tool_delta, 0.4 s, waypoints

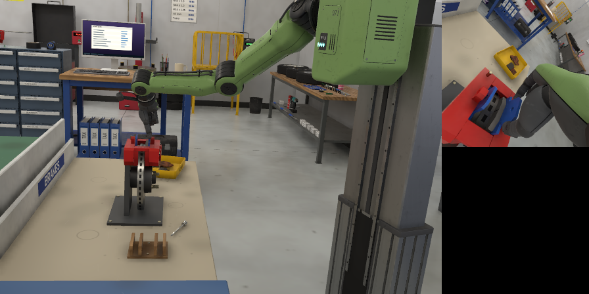R -232 377 1578, 19 98 2, -11 0 99, 27, tips 15 17 124, 15 74 126, 6 45 63, -10 43 56. Base. Camera 679, 2 25 97, 100 -6 0

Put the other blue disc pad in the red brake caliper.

R501500509500502500485t501519497i502481496m500500500r500500500
